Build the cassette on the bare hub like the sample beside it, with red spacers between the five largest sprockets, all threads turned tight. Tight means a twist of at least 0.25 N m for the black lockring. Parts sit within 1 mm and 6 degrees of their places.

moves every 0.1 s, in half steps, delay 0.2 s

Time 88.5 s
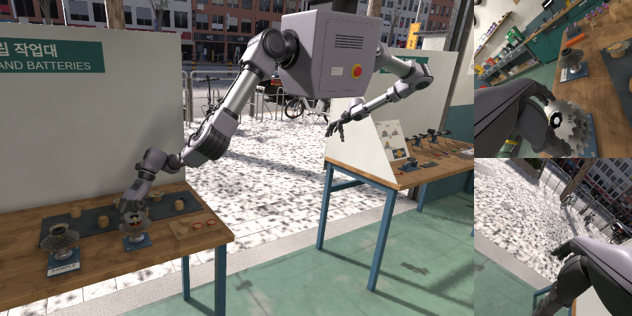C520 R646608652500600500453500588096t515488623i526605624m505606625r484606622l460602603e701518575 L410642482500600499551501586080t515501624i525406625m505405625r488457555l472460551e484563457

hold
L500502500
hold
L500502500
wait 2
L498500501
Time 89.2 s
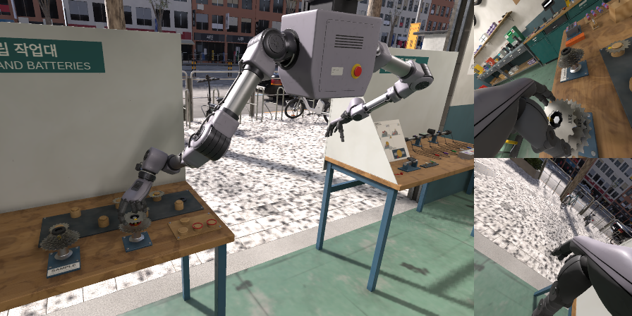C520 R646608652500600500453500588096t515488623i526605624m505606625r484606622l460602603e701518575 L410643482500600499551501586080t515501624i525406625m505405625r488457555l472460551e484563457

hold
L500502500
hold
hold
hold
hold
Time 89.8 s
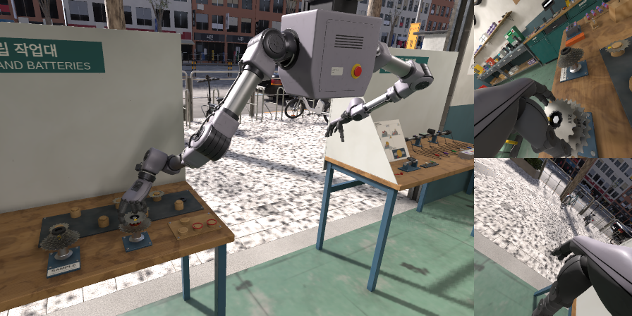C520 R646608652500600500453500588096t515488623i526605624m505606625r484606622l460602603e701518575 L410643482500600499551501586080t515501624i525406625m505405625r488457555l472460551e484564458

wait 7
L500500500
hold
L500502500
hold
hold
hold
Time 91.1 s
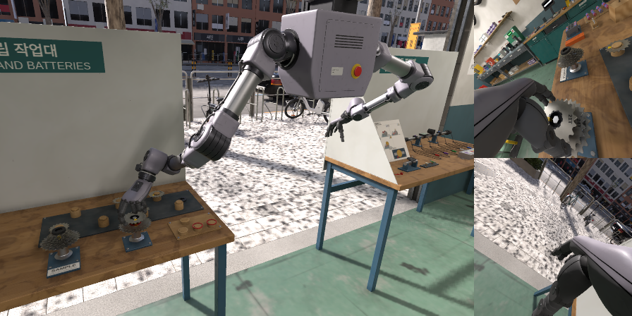C520 R646608652500600500453500588096t515488623i526605624m505606625r484606622l460602603e701518575 L410643482500600499551501586080t515501624i525406625m505405625r488457555l472460551e484564458

L500500500
hold
L500502500
hold
hold
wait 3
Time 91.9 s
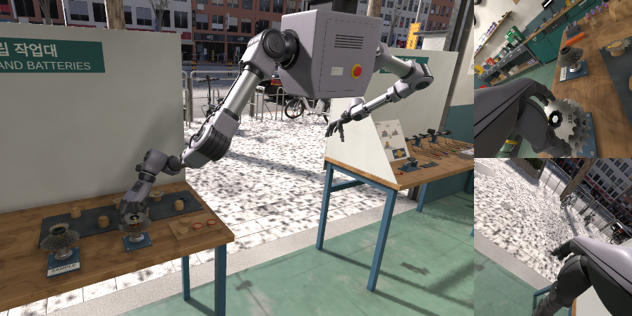C520 R646608652500600500453500588096t515488623i526605624m505606625r484606622l460602603e701518575 L410644482500600499551501586080t515501624i525406625m505405625r488457555l472460551e484564458

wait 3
L500506500
L500512500
L500514500
L500512500
hold
Lt500493501i500504501m500503500
L500500500t500498500i500501500m500501500
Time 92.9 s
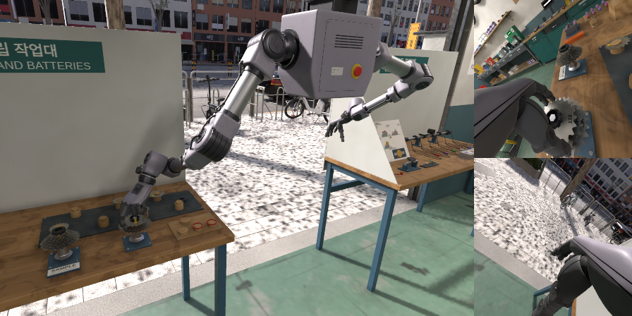C520 R646608652500600500453500588096t515488623i526605624m505606625r484606622l460602603e701518575 L410646482500600499551501586080t515501624i525406625m505405625r488457555l472460551e485565460

Lt500501500i500499500m500499500
hold
Lt500501500i500499500m500499500
Li500499500m500499500
Lt500503500i500496500m500496500r500501503l500501503
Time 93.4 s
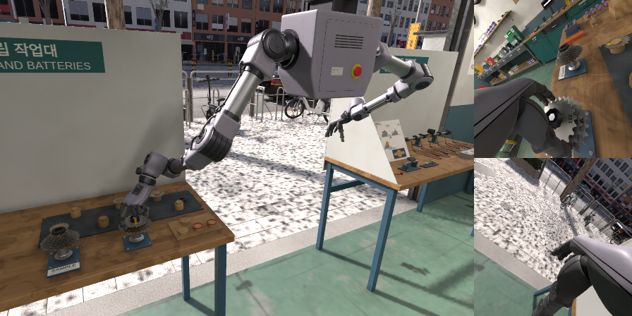C520 R646608652500600500453500588096t515488623i526605624m505606625r484606622l460602603e701518575 L410646482500600499551501586083t515503624i525405625m505404625r488457555l472460551e485565461

Lt500505500i501494500m500495500r500501505l501502505
Lt500504500r500501506l501502506
Li500498500r500501505l500501505
Lm500499500r500501505
Lr500501504l500500502
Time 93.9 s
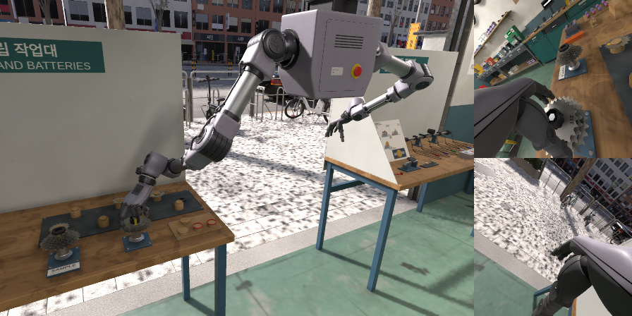C520 R646608652500600500453500588096t515488623i526605624m505606625r484606622l460602603e701518575 L410646482500600499551501586094t515508624i526398625m505399625r488458561l473462556e485565461

Lr500501503
hold
hold
L500480500t500496500i500504500m500503500
L503460500t500493500i499508500m500507500
